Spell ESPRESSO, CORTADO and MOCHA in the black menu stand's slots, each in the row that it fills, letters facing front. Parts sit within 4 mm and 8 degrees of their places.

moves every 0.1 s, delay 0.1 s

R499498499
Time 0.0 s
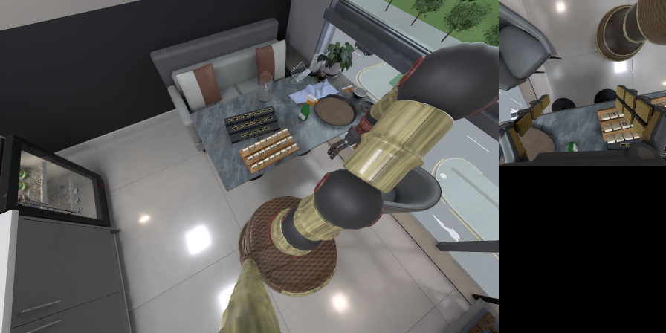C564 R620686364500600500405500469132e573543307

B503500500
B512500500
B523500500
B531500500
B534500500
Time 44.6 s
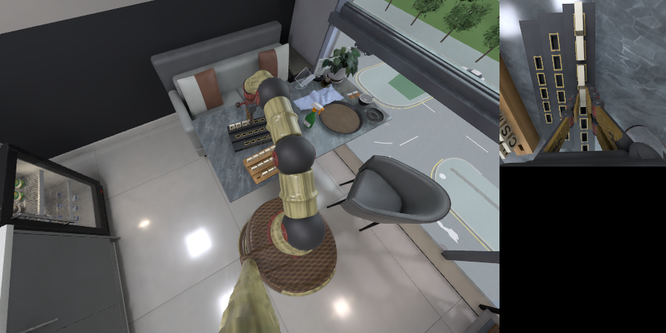C564 R501725450501600500466500594011e519598364

hold
R500498499500500500508
hold
hold
hold
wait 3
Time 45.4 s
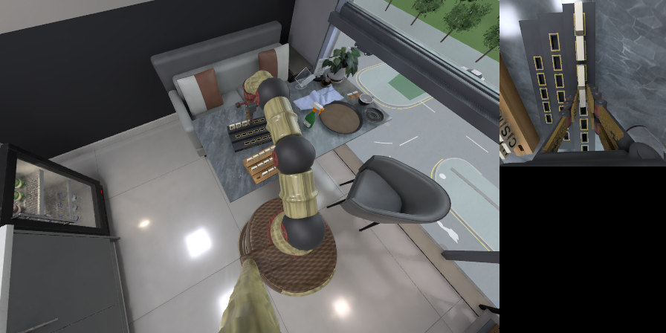C564 R501725450501600500466500594019e519598364

hold
hold
R501499499
hold
hold
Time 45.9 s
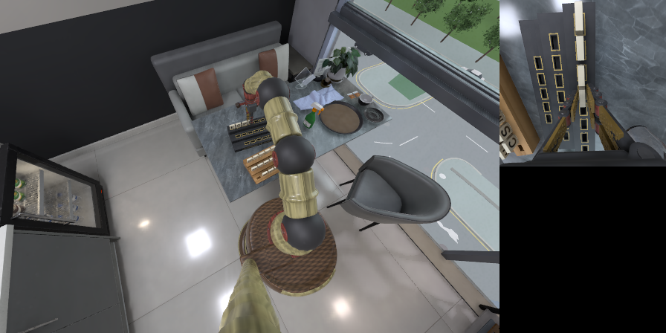C564 R501725450501600500466500594019e519598364

hold
R501495499
R501491499
R501483498
R501477496
R503472489
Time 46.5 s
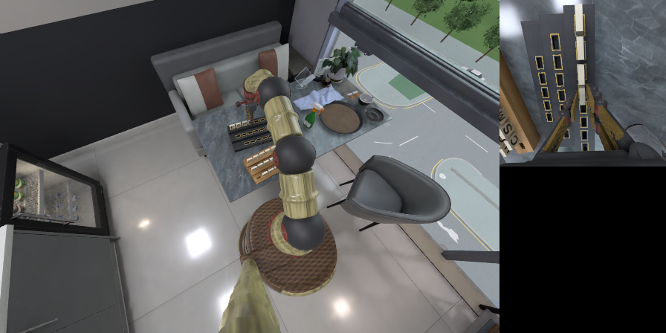C564 R501721450501600500466500594019e519594362

R506474479500499500500
R511481464500497501500
R514490452499496501500
R517496445499495500500
R517497444499495500500
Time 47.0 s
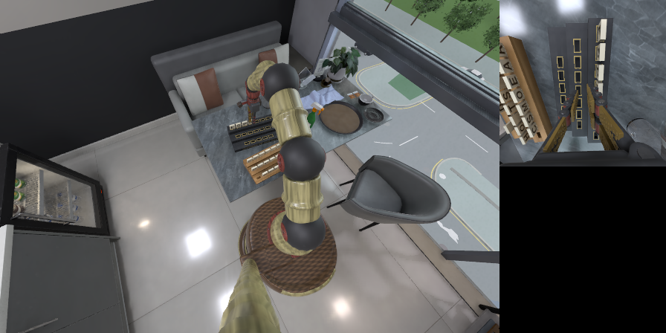C564 R506712434500600501462499593019e523576351

R517499443499496500500
R517500443499496500500
R517503443499495500500
R517506444499495500500
R515511449499496500500
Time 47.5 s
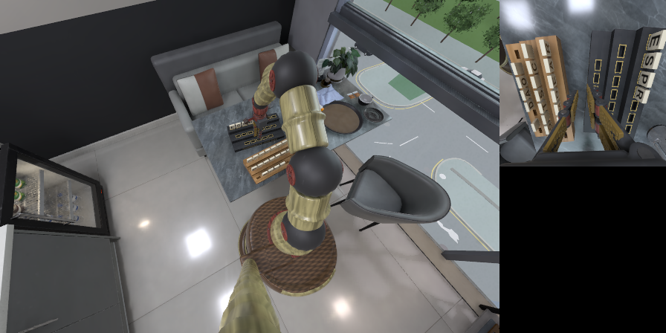C564 R514714405500600501454499589019e527563338

R513513457499497499500
R509513471499498499500
R505511484
R502506494
R501503498
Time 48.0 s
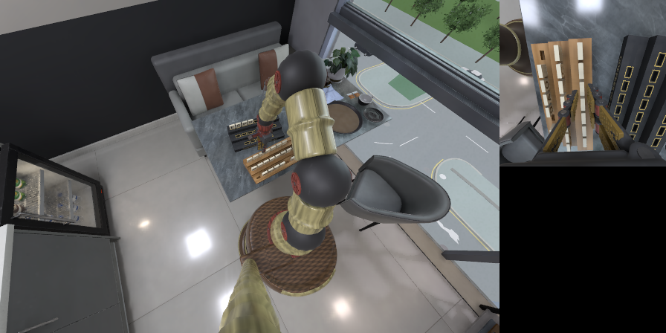C564 R519720390500600500451500587019e528562336

hold
hold
hold
R500507499
R500517500
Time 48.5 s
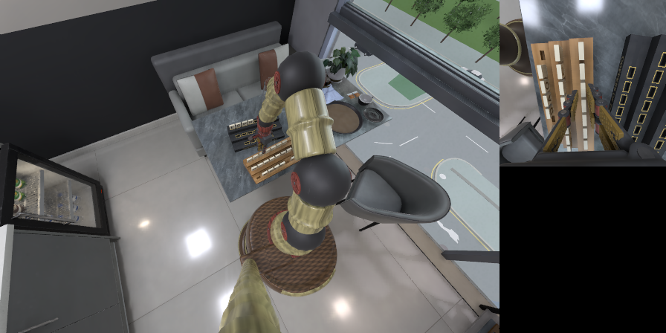C564 R519722390500600500451500587019e528563337

R501524499
R501522500500500501490
R501516499
R500508500501500500500
R500503498
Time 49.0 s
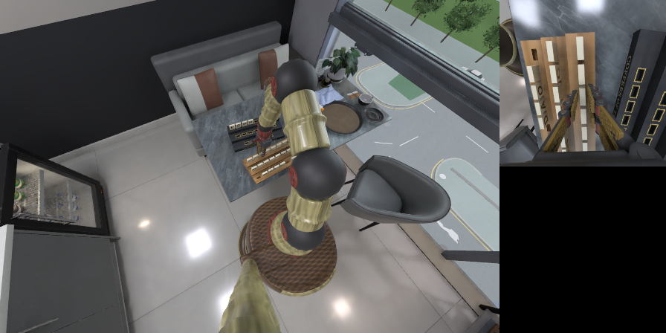C564 R519732390500600500451500587019e527570342

hold
hold
hold
R501498500
R501498500500500500497
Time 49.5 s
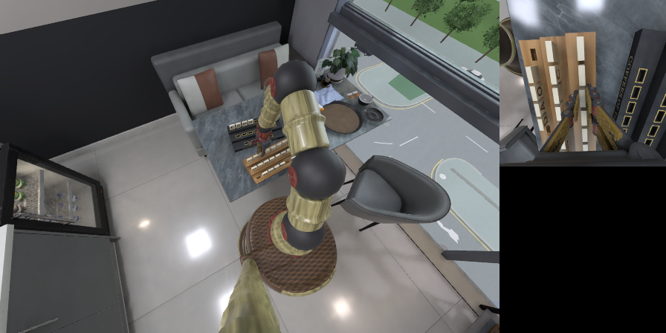C564 R519733390500600500451500587012e527570342

hold
hold
R500496499
R500493499
R501485500500499500500
R501477501500496500500
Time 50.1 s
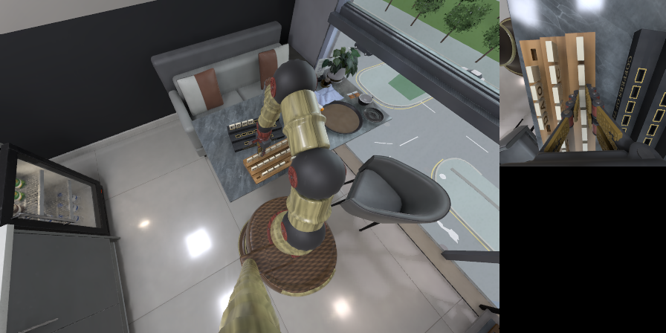C564 R519731390500600500451500587011e527569341

R500469508500485500500
R498466517500472500500
R497468529500458500500
R496474538500449500500
R496483544500444500500
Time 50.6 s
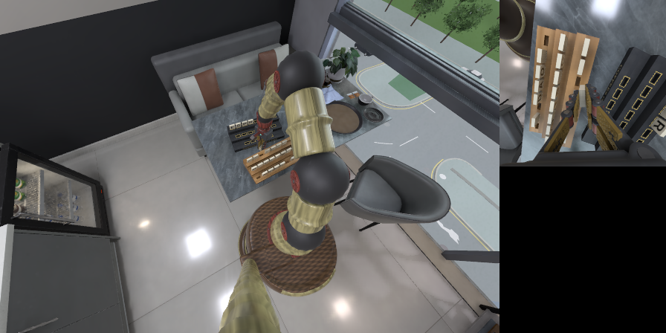C564 R518716399500600501417500556011e528562339

R496492546500443500500
R495497546500443500500
R495498545500443500500
R495498545500442500500
R495498545501442501500
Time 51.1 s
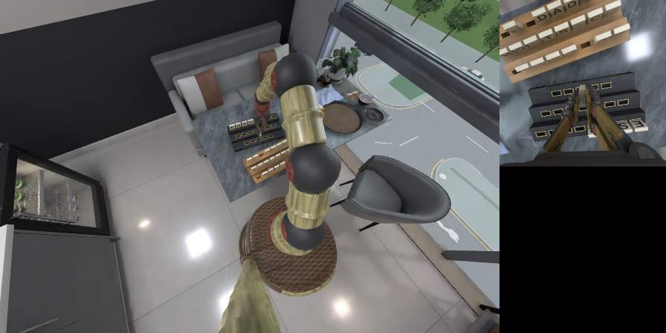C564 R515713422500600500409500459011e527572349

R495499545501443501500
R496499545501443500500
R496500544501443500500
R495501541501444500500
R496503533501452501500
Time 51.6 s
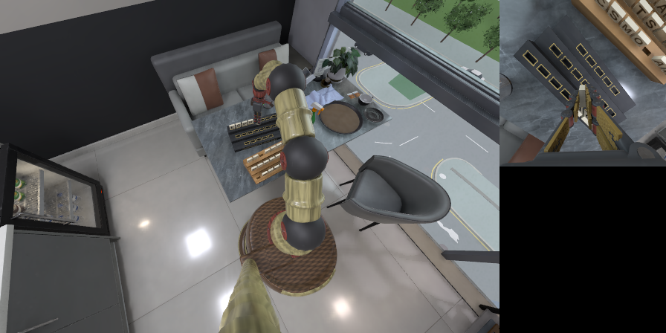C564 R513714445500600499487500401011e526587360

R497504522501462501500
R499503511501477500500
R500502503
R500500499501498500500
R500500498
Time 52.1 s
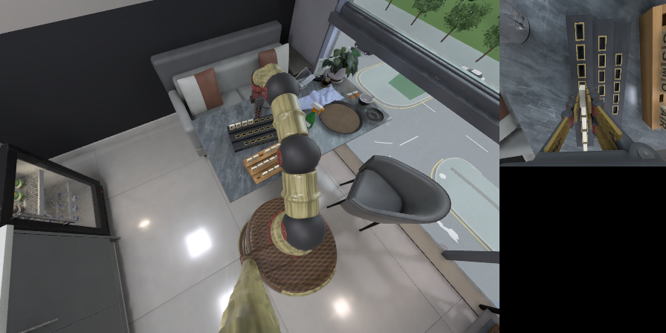C564 R512716454500600500534500406011e525594363

hold
hold
hold
R501504499
R501510500
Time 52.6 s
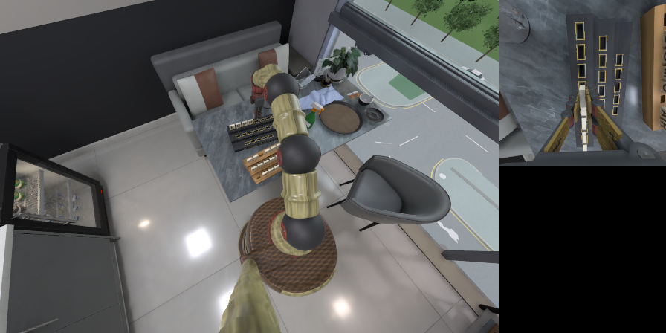C564 R512717454500600500534500406011e525594364

R501513500
R500511500
R500509499
R500507498
R501505499501500500500
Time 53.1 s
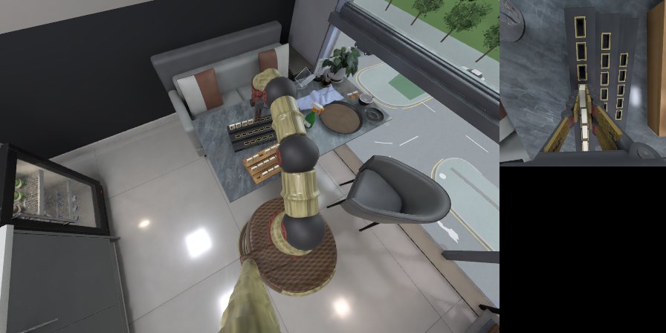C564 R512723454500600500534500406011e525599365

R501504499
hold
R501499499
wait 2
R501499499500500500508
hold
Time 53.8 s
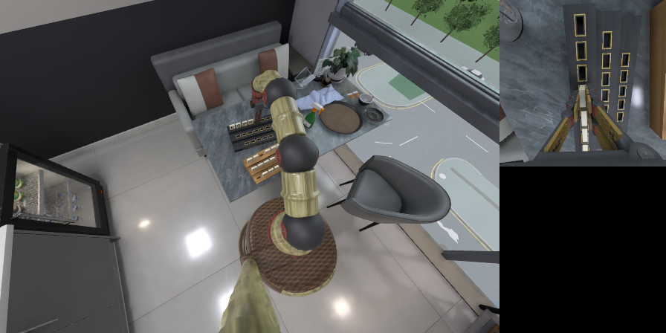C564 R512725454500600500534500406011e525599366

hold
hold
hold
hold
hold
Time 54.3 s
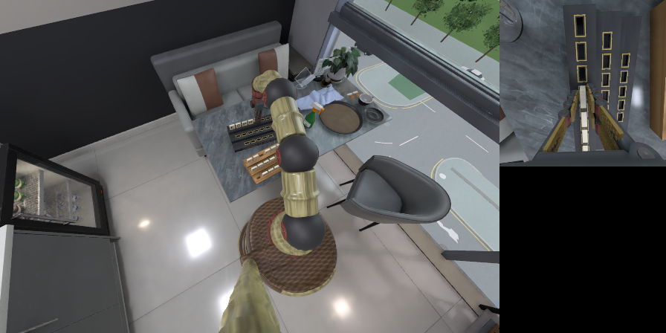C564 R512725454500600500534500406019e525600365

hold
hold
hold
R499498499
hold
hold
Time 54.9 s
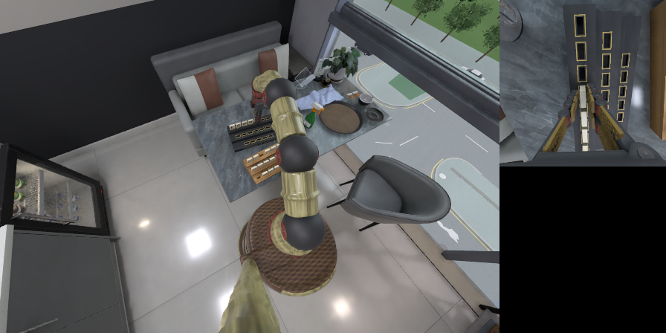C564 R512725454500600500534500406019e525600365

hold
R500495498
R500492498
R500483498
R501476496
R504470489500499500500
